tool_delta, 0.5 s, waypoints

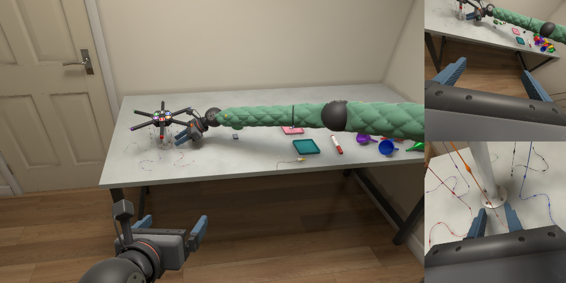R -155 754 1023, -82 57 -6, -9 -3 100, 36. L -71 454 340, 26 44 86, 96 -22 -18, 110. Camera 1582, 1 60 80, 100 -1 0

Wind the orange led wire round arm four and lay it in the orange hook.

R500500500500500500467 L500500500500500500500
